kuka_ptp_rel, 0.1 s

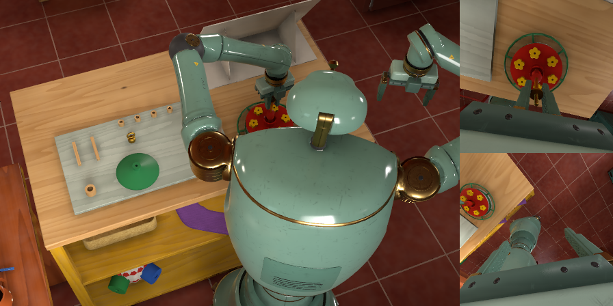R joints 123 57 -82 126 -110 133 -155, 340 -233 1170, 0 -1 -100, 0 -100 1, 110. L joints 108 25 -117 100 118 -78 125, 469 105 920, 0 0 -100, 52 -85 0, 21. Torso joints 324. Camera -683 128 2393, 54 5 -84, 12 -99 2

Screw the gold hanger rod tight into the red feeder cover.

L: PTP_REL {A1 -0.49, A2 0.00, A3 0.24, A4 -0.13, A5 -0.29, A6 -0.22, A7 -1.81}
L: GRIP(0.0)
